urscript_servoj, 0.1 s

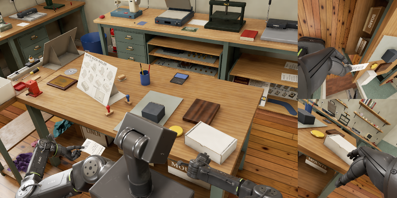R joints 66 22 -96 106 11 -73 101, 517 38 117, 25 21 -94, 96 2 26, 79, tips 13 -6 105, 18 85 106, 3 85 105, -10 85 103, -24 85 88. L joints -56 43 62 87 -61 76 -84, 257 575 172, 85 -53 0, 0 0 100, 0, tips 13 -36 103, 15 -43 104, 5 -38 52, -9 -36 47, -19 -35 43. Torso joints 829. Base. Camera -290 -325 1155, 64 50 -58, 57 -81 -7
servoj([1.1570, 0.3865, -1.6761, 1.8551, 0.1847, -1.2674, 1.7615]) # right
rq_move(6) # right
set_thumb([0.013, -0.006, 0.105]) # right
set_index([0.018, 0.085, 0.106]) # right
set_middle([0.003, 0.085, 0.105]) # right
set_ring([-0.010, 0.085, 0.103]) # right
set_little([-0.024, 0.085, 0.088]) # right
servoj([-0.9729, 0.7569, 1.0826, 1.5122, -1.0647, 1.3204, -1.4719]) # left
rq_move(255) # left
set_thumb([0.013, -0.036, 0.103]) # left
set_index([0.015, -0.043, 0.104]) # left
set_middle([0.005, -0.038, 0.052]) # left
set_ring([-0.009, -0.036, 0.047]) # left
set_little([-0.019, -0.035, 0.043]) # left
set_torso([0.829])
set_base([0.000, 0.000, 0.0000])

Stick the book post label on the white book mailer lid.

servoj([1.1571, 0.3865, -1.6760, 1.8534, 0.1853, -1.2655, 1.7610]) # right
rq_move(5) # right
set_index([0.018, 0.085, 0.105]) # right
set_middle([0.004, 0.085, 0.105]) # right
set_ring([-0.010, 0.085, 0.102]) # right
servoj([-0.9723, 0.7576, 1.0816, 1.5128, -1.0655, 1.3190, -1.4713]) # left
set_thumb([0.020, -0.055, 0.093]) # left
set_index([0.018, -0.024, 0.095]) # left
set_little([-0.018, -0.035, 0.043]) # left
set_base([0.019, -0.061, 0.1094])
